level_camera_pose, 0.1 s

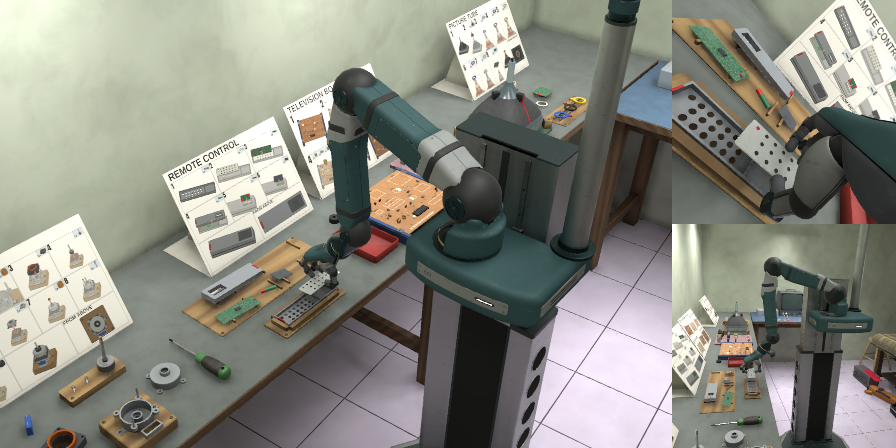R -33 1328 1648, 6 100 5, -77 1 64, 22, tips 16 22 106, 17 72 107, 6 45 64. Base. Camera 1369, 0 57 82, 100 -1 0
R492832662506600505423501564022t500500500i500500500m500500500 B500500500

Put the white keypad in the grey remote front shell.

R492832662506600505423501564006t500503499i501496499 B506500499
